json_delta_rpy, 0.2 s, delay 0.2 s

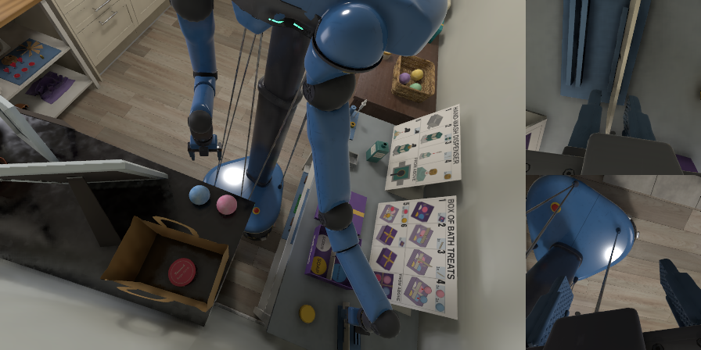R 226 -79 135, 0 0 -100, 68 -73 0, 94. L 326 709 57, 0 0 -100, 50 -87 0, 26. Base. Camera 530 325 1003, -41 -19 -90, -62 77 12

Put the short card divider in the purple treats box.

{"left": {"position": {"x": 0.1, "y": 0.1, "z": -0.4}, "grip": 0.17}}
